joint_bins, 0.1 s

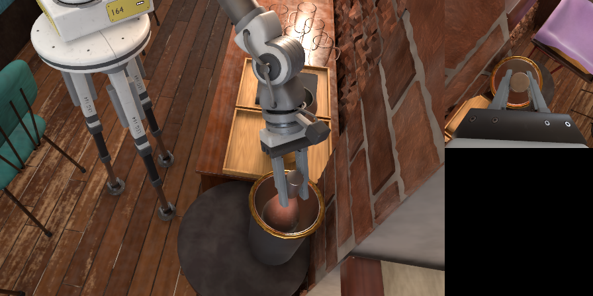R joints -13 62 -6 59 -15 32 -145, 775 87 1057, 50 -12 -86, -23 -97 0, 30. Torso joints 452. Camera 917 -174 1580, -47 34 -82, 58 82 1

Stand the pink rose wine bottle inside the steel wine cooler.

128 130 128 127 128 127 129 1 128
